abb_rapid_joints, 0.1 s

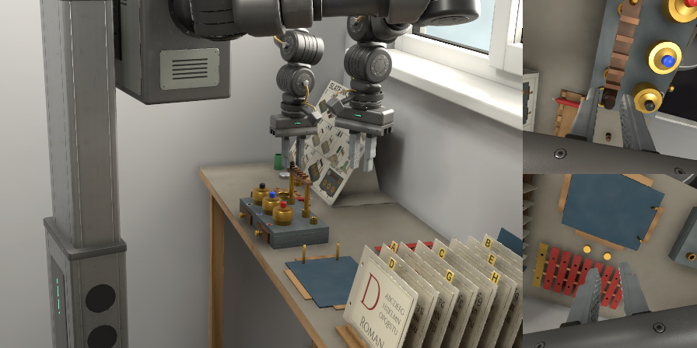R joints 98 36 -113 130 -72 -7 -20, 400 -239 252, 0 0 -100, -37 93 0, 22. L joints 84 15 -112 104 -68 -11 -100, 447 112 154, 0 0 -100, -99 14 0, 24. Torso joints 895. Base. Camera -502 -1456 701, 46 84 -30, 88 -47 3
T_ROB_R: MoveAbsJ [98.1,36.0,-113.0,129.9,-71.9,-6.6,-20.3], vmax, fine, tool0;
T_ROB_R: g_MoveTo 22.0;
T_ROB_L: MoveAbsJ [83.9,14.6,-112.2,103.5,-68.1,-11.4,-100.3], vmax, fine, tool0;
T_ROB_L: g_MoveTo 24.4;
Set_torso [895.0];
Set_base [0.0,0.0,0.0];

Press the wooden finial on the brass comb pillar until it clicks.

T_ROB_L: MoveAbsJ [85.2,14.8,-111.4,105.0,-69.1,-10.4,-99.1], vmax, fine, tool0;
